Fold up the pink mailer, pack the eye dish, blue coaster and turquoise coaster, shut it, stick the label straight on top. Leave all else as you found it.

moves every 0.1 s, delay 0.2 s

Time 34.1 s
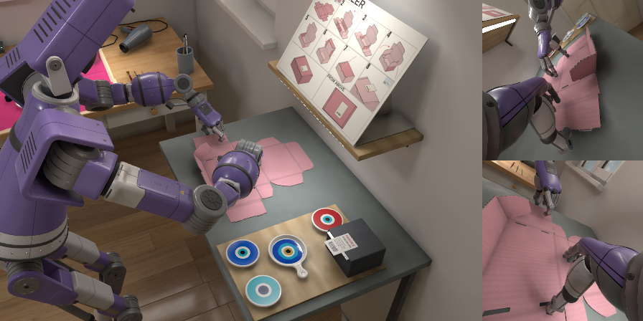C541 R504767537502600503515497599096t514490623i521603625m505600626r488603622e475707444 L473765585522597503430513571036t514489611i515419612m506457575r490460566e378719584

L503484492
Rt504504501m500504501 L504482490
Rm500505501 L505480489
L507479487498498501500t504496499
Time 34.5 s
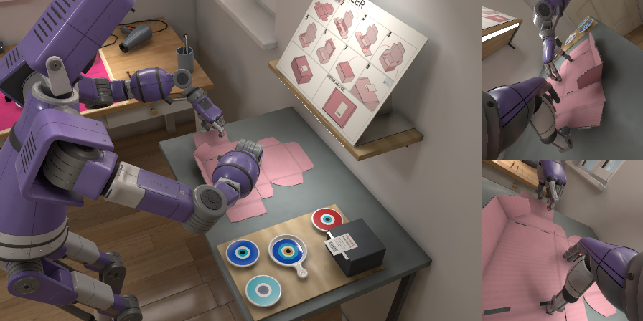C541 R504767537502600503515497599096t514491623i521603625m504601625r488603622e475707444 L474758583522597503430513571034t516487610i515419612m506457575r490460566e378718585

Rm500506501 L509479484498496502500
Rt505504501 L511480480496494503500t503497500
Rm500507501 L513481477494490504500
L515485474492487504500t501499500i500500499
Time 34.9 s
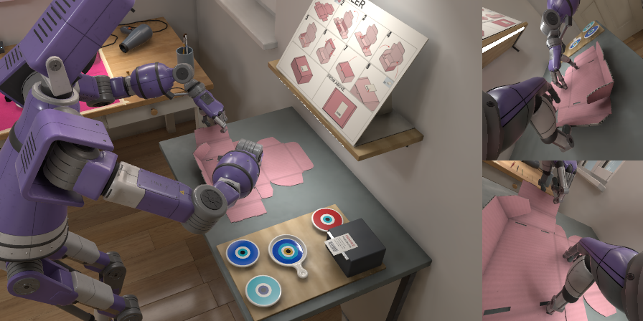C541 R504767537502600503515497599096t514491623i521603625m504601625r488603622e475707444 L477749577520598502427513567033t517486610i515419612m506457575r490460566e380716586

Rm499507501 L515490473491485503500t500499500
Rm499508501 L515494473491485500500t498500500i500501500
L514498474491485495500t498497500i500504500m500500499r500500499
Rt506504501m499509501 L512501475492486491500t499492499i501509499m500500497r500500497
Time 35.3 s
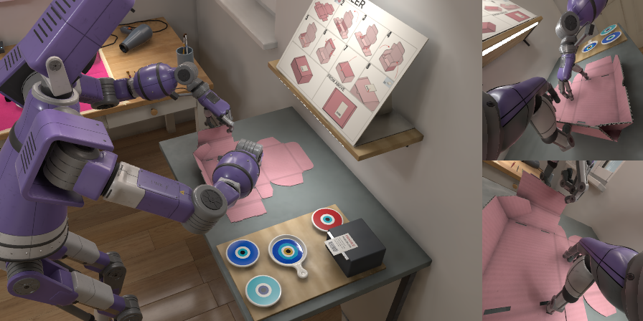C541 R504767537502600502515497599096t514491623i521603625m504601625r488603622e475707444 L482744566517598494415517550033t516486610i515419611m506457575r490460566e384719583

L510504477493486489500t501485498i502515497
L509507479495487488500t501489499i501510498m500500497r500500497
Rt506503501m499510500 L508510480496487488500t502490495i502508494m500500497r500500497
L505508488t502496496i501503495r500500498
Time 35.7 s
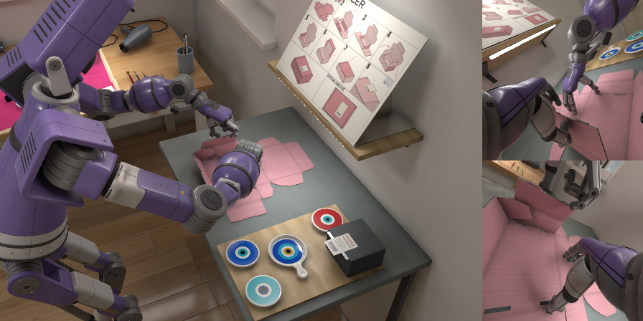C541 R504767537502600503515497599096t514491623i521603625m504601626r488603622e475707444 L486744556532594490411533530015t515475608i517433609m506457572r490459563e379727575

L501502503501501502500t502502498i500497498m500500501r500500501
Rm499511500 L497497518503510509500t500510501i498490502m500500504r500500504
L493496526503514510500t498511503i498488503m500500505r500500505
L490497529503516507500t500508502i499494502
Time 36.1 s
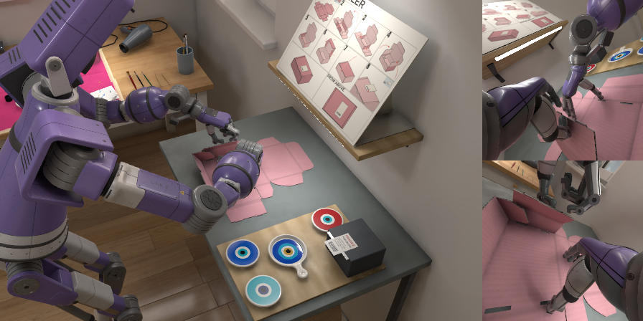C541 R504767537502600503515497599096t515492623i521603625m504601626r488603622e475707444 L486745555532594490411534530015t517474605i517431606m506457571r490460563e379727575

Rt507503501m499512499 L488499531503517502500t499509503i499494502
L488503533505517499500t499507501
Rm499512499 L487508534507516496500t498509504i499495504
L491513535509514496500t500503503
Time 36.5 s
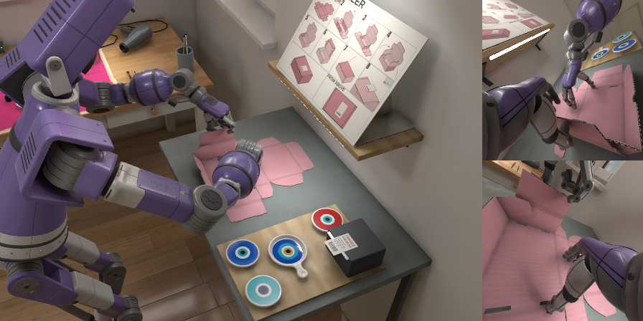C541 R504767537502600502514498599096t515491623i521603625m504605625r488603622e475707444 L481745567526596489419528551032t515486608i516422609m506457575r490460566e379719584

Rm499506500 L498519540510513499500t501500502
Rm499505500 L514518539509510502500t501497500
Rm499504500 L534512529506506503500
Rm500502501 L547507519503504503500
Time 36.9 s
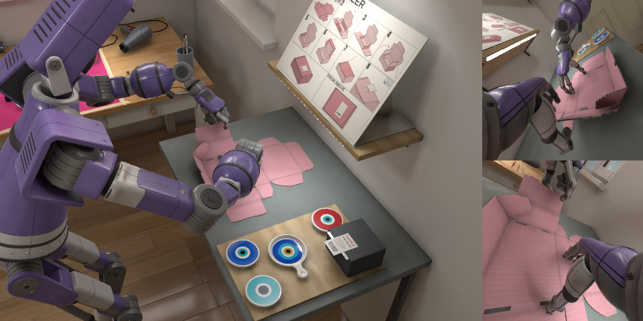C541 R504767537502600502514498599096t514491623i521603625m504608625r488603622e475707444 L480750582527596496430522568036t515489611i515419612m506457575r490460566e382715586

L551506514502503503500
Rm500500501 L540512506502501502500
Rt507504501 L524521494503499502500
Rt507504501m499499501 L510528486503499502500
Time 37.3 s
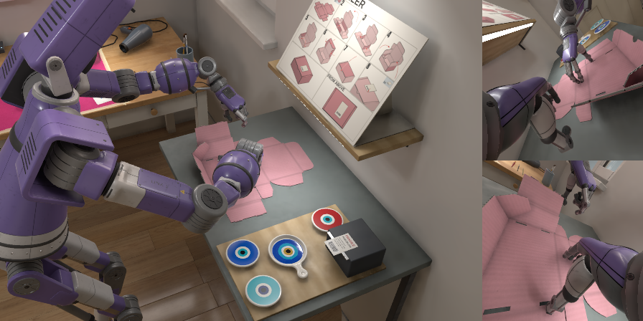C541 R504767537502600502514498599096t515491623i521603625m504608625r488603622e475707444 L498753588523597497433518572035t515487611i515419612m506457575r490460566e406707580

Rm499498502 L505530484502499502500
Rm500497502 L504526487502499501500
Rm500496502 L503520493501499501500
Rt508504501m500496502 L501514498
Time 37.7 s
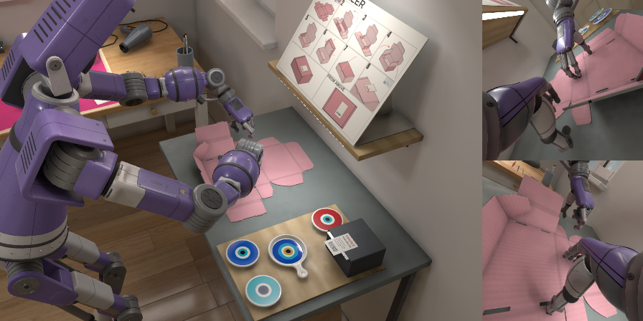C541 R504767537502600502514498599096t515490623i521603625m504607625r488603622e475707444 L500764582521598500432514572035t515487611i515419612m506457575r490460566e410710575

Rm500495502 L501512500
Rm500494502 L502510498
Rm500493502 L503506496
L504502494
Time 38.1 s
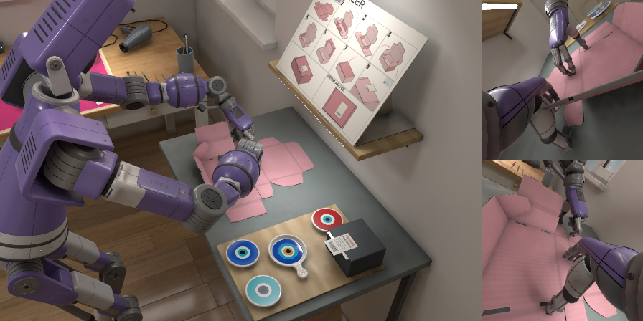C541 R504767537502600502514498599096t515490623i521603625m504607625r488603622e475707444 L501769581521598501431514571035t515487611i515419612m506457575r490460566e411711574

Rm500492502 L504502493
Rm500491502 L504502493
Rm501491502
Rm501490502
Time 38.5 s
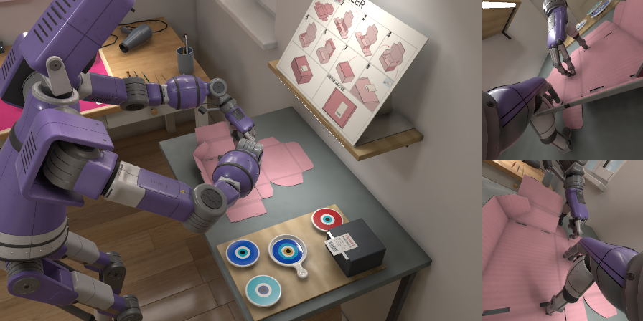C541 R504767537502600502514498599096t515490623i521603625m503606625r488603622e475707445 L501769580521598501431513571037t514489611i515419612m506457575r490460566e411711573

Lt502497499
Rm501489503 Lt503496499
Rm501488503
Rt507505501 L503503496
Rm501487503 L503501496t503495499
Rt506505501 L503497495t504495498
Rm501486502 L503494495t504494498
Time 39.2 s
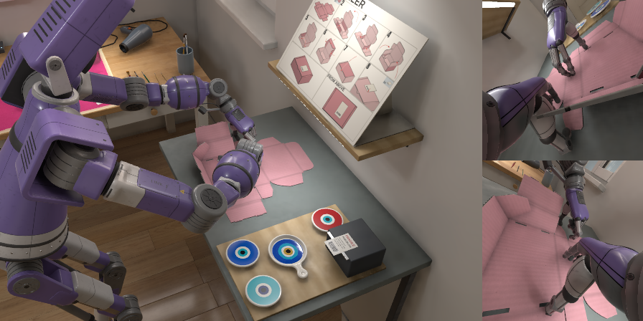C541 R504767537502600502514497599096t515489623i521603625m504606625r488603622e475707444 L501769580520598502431513571037t514490612i515419612m506457575r490460566e411711573

Rt505505501 L503491495
Rm501485502 L503490494t502495500i500502500m500500499
L504490493499499500500t502493499i501505499m500500497r500500497
Rt504506501m501484502 L505490492499496500500t501488498i501509498
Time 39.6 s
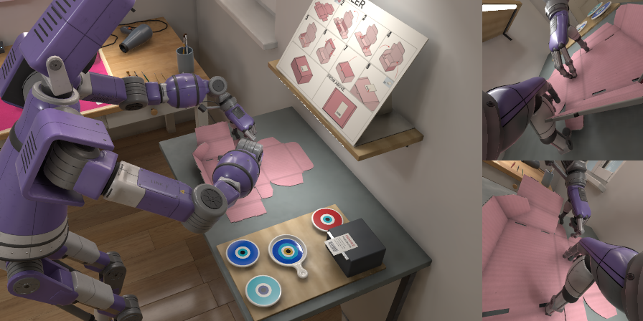C541 R504767537502600503514497599096t515489623i521603625m504605625r488603622e475707444 L501765579521598502431513572037t514489612i515419612m506457575r490460566e410711574

L506489490499494500500t502481496i502514496m500500497r500500497
L507489487499492500500m500500497r500500497
Rm502483502 L508491484499492499500t504481497m500500497r500500497
Rt503505500 L508495483499492499500t505486494i501503496m500500497r500500497e493506501
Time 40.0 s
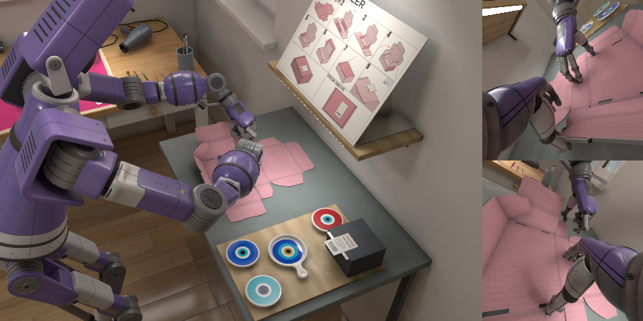C541 R504767537502600502515497599096t516489623i521603625m503605625r488603622e475707444 L502760577520598503426513566024t512483610i517433609m506457571r490459563e407712575

L508500482499492499500t504490495i500500497m500500497r500500497
Rt504505501m503482502 L507502483498491497500i500501499m500500497
Rt504506501 L506503483496490492500t501505500i499495502m500500506r500501506
Rt504507502m502481502 L505506484494490488500i500499502r500500507
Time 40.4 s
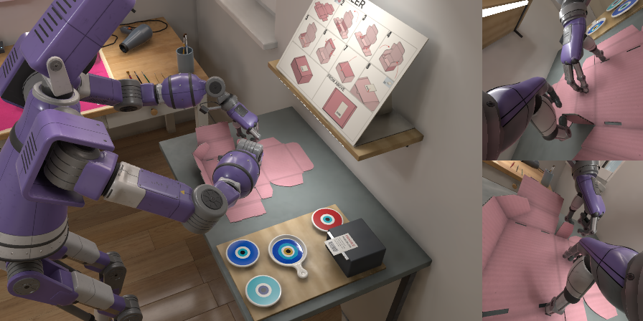C541 R504767537502600503515497599096t516489622i521603625m504605625r488603622e475707444 L505758570522597505419516557010t516471605i518435605m506457567r490459559e404715575

Rt502508502 L504506486492491486500t501503502i500497501r500500506
L504505487492493486500t500499501i500502500
Rm502481502 L504506486491494485500t500495500i500504499m500500499r500500499
L503506489493496487500m500500497r500500497
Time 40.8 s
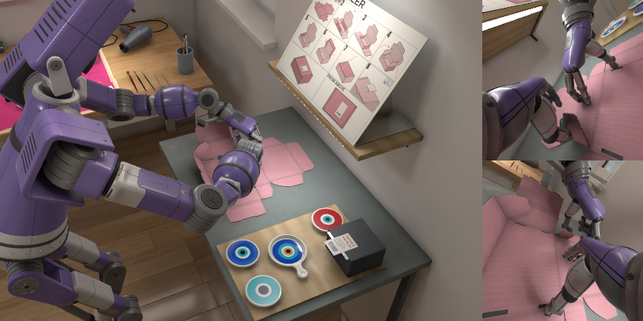C541 R504767538502600503515497599096t516488622i521603625m504604625r488603622e475707445 L507760564539592499417535544015t517475606i518433607m506457574r490460566e397723571

Rm502481502 Lt501499500i500499500m500500501r500500501
L501501503501501501500t500503501i499496501r500500502
L499497510505505508500t500504501
Rm502480502 L497496516507508511500t500507501i499495501
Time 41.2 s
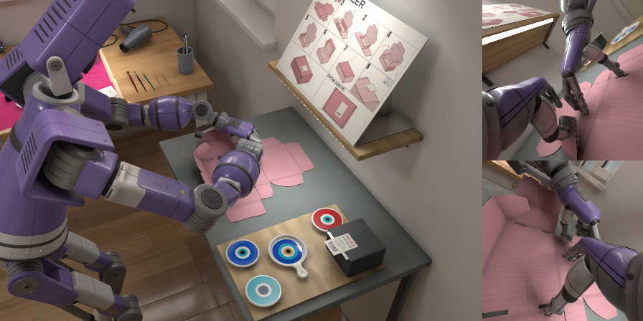C541 R504767538502600503515497599096t516488622i521603625m504604625r488603622e475707445 L508760561548588495420546540012t517472606i517434607m506457574r490460566e394727568

L495497520506509512500t500506501
L495499520505508510500t500506500i500495500
L495499521504506507500t500503500i500496500
Rm502480502 L494490518502504505500t499503500i499495500
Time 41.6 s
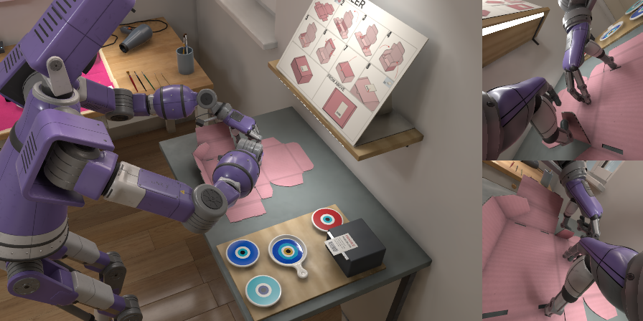C541 R504767538502600503515497599096t516488622i521603625m504604625r488603622e475707445 L506759567536593498420532551021t517479607i517429608m506457574r490460566e398722573

Rt502508502 L493472511501502505500t499503500i499495500
Rm502480502 L490465501500502507500t499504501i499495500
L485476491500502513500t499504502i499496502
L480490485499502517500t499504503i499496503
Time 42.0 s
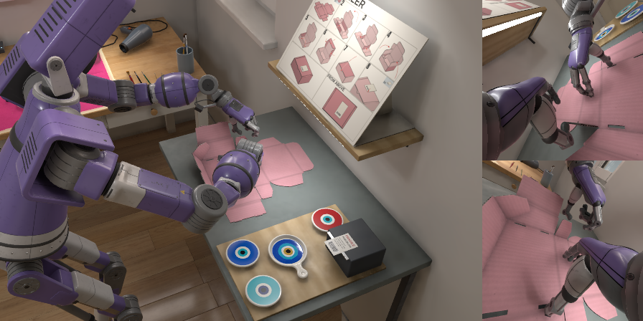C541 R504767538502600503515497599096t516488622i521603625m504603625r488603622e475707444 L502750573527596499420523556029t516483607i516423608m506457574r490460566e399715579

L479495482499503518500t499504504i499497505
L483497485499502515500
Rt501508501 L492498492t500502502i500499502
hold
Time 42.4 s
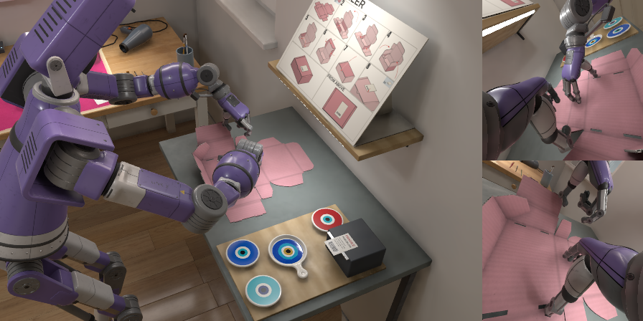C541 R504767538502600503515497599096t516488622i521603625m504603625r488603622e475707444 L493747566505600498419505558036t515488611i515418613m506457574r490460566e400711582

hold
L501502501
Rm502480501
Rt501507502
L501502500
hold
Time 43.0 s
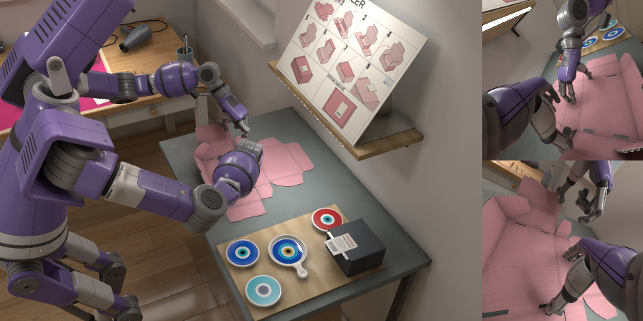C541 R504767538502600503515497599096t516489622i521603625m504603625r488603622e475707444 L492746566503600498419504558037t515489612i515418613m506457574r490460566e401711582

hold
hold
Rm501483502
R495508489496503502500
R493490480496508502500m501484502
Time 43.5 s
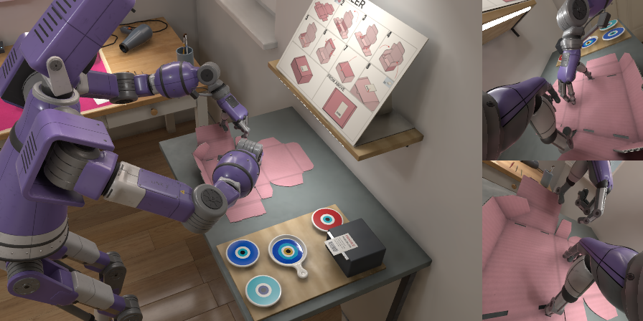C541 R504767538502600503515497599096t516488622i521603625m505601625r488603622e475707445 L492747566503600498419504558037t515489612i515418613m506457574r490460566e401711582

R490475469497512502500t502504500
R487467464501513500500t499498500m500501500
R483473458504513499500t498496500i500499500m499513499e495491446
R481479453506513498500m499515498
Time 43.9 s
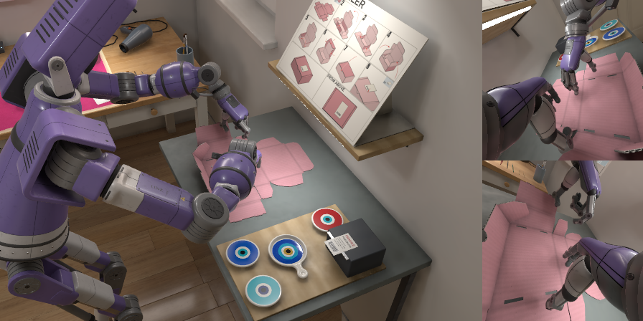C541 R501759527501600501529498596085t517495624i521603625m506586627r488603622e476705431 L493747566503600498419504558037t515489612i515418613m506457574r490460566e401711582

R480483451507513498500m499511498
R479484449508513497500
R483487460507510497500
R491494480
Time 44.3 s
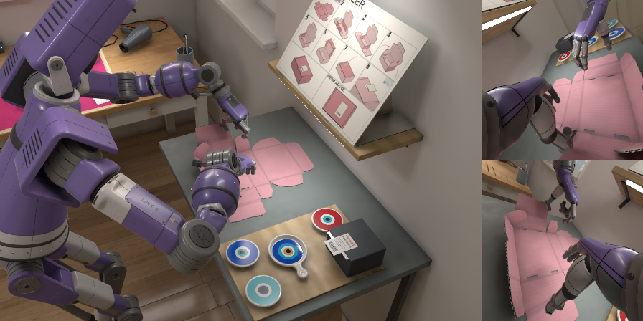C541 R493750508506599511546488588095t515491624i521602625m504602625r488603622e469703407 L493747566503600498419504558037t515489612i515418613m506457574r490460566e401711582

hold
R500501500
hold
hold
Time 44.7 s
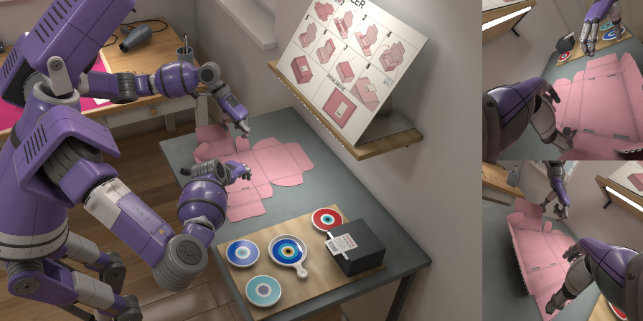C541 R491749504508599514549484586096t515491624i521602625m504602625r488603622e466701401 L493747566503600498419504558037t515489612i515418613m506457574r490460566e401711582

hold
R501501500
R501502500
hold
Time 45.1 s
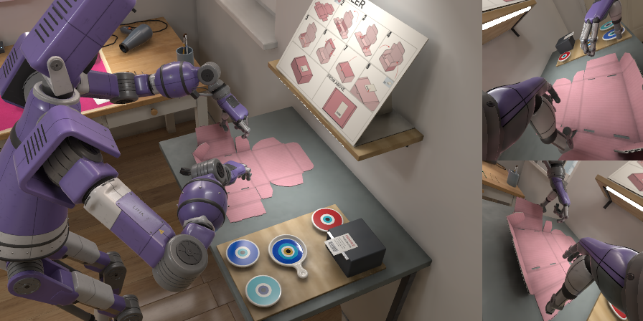C541 R491749503508599513549484586096t515491624i521602625m504602625r488603622e466701401 L492747566503600498419504558037t515489612i515418613m506457574r490460566e401711582

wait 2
Lt500500501i500499501
Lt501504506i500494507
Lt503512511i499485511
Lt499519510i500481509
Lt499518505i501485503
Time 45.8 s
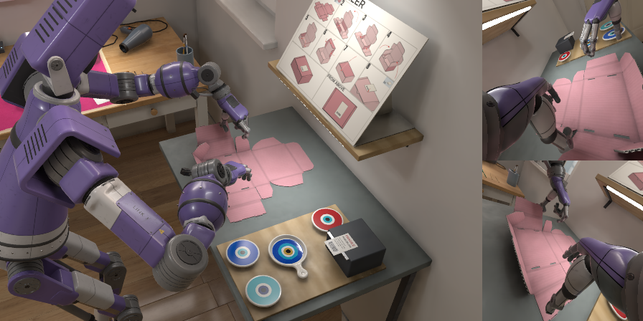C541 R491749503508599513549484586096t515491624i521602625m504602625r488603622e466701401 L492747566503600498419504558042t516492616i515413618m506457574r490460566e401711582

Lt500511500
Lt500504499
hold
hold
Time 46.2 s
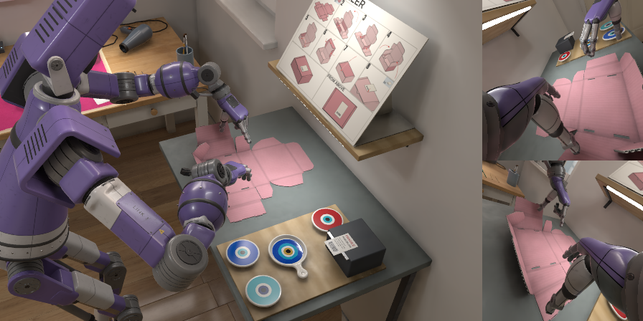C541 R491749503508599513549484586096t515491624i521602625m504602625r488603622e466701401 L492747566503600498419504558071t516512623i515395624m506457574r490460566e401711581

Ri500501500m500499500
Rt500499500i498502500m499485499r500492501
Rt500498499i496502499m500456484r500464494
Rt500497499i495502499m501449465r501444472
Rm502461454r502449449
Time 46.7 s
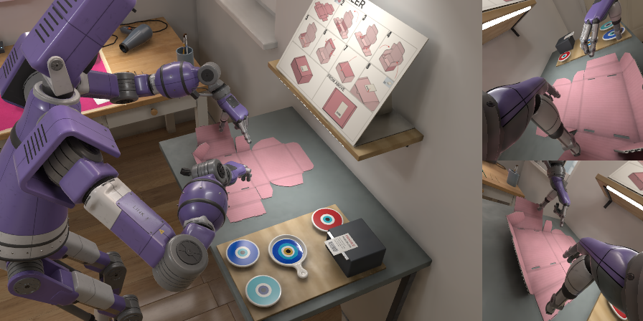C541 R491749503508599513549484586087t515490624i519603625m504583622r488590622e466701401 L492747566503600498419504558071t516512623i515395624m506457574r490460566e401711581

Rm502483466r502474455
hold
Rm501499495r501499492
Rm500500498r500500495
